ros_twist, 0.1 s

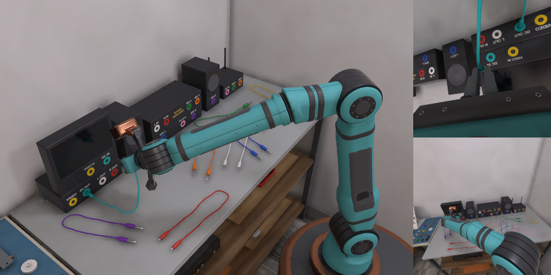R 737 397 152, 81 -19 -56, 22 97 0, 10. Camera -19 1035 955, 46 -66 -60, -83 -56 -2

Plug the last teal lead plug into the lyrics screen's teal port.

twist: {linear: {x: 0.096, y: -0.001, z: -0.045}, angular: {x: -0.05, y: 0.06, z: 0.15}}
gripper: {position: 0.000}
